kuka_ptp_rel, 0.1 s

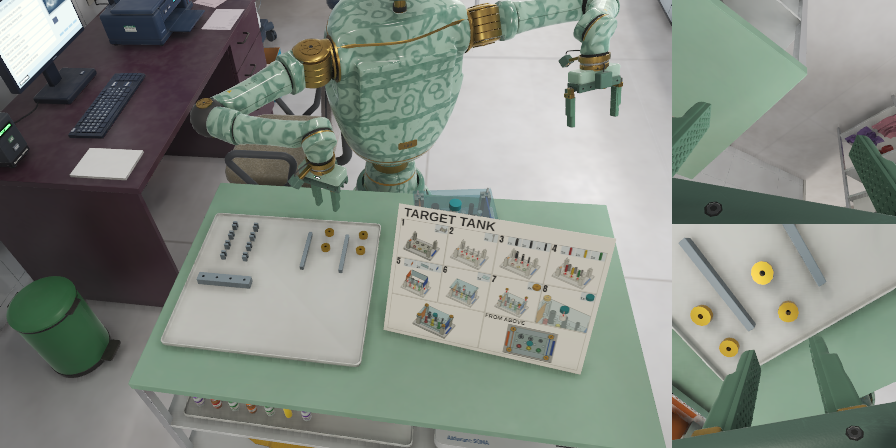R joints 89 73 -80 130 124 -110 -41, 374 -305 122, 1 2 -100, -72 -69 -2, 40. L joints 131 85 -106 127 119 -102 74, 427 378 232, 38 0 -92, 0 100 0, 110. Torso joints 308. Base. Camera 1312 -477 1056, -67 13 -73, 28 96 -8

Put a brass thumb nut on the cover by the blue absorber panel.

R: PTP_REL {A1 -2.04, A2 -0.03, A3 -0.26, A4 -0.20, A5 -2.81, A6 1.80, A7 -2.75}
L: PTP_REL {A1 0.03, A2 0.03, A3 0.01, A4 0.05, A5 0.02, A6 -0.04, A7 0.04}
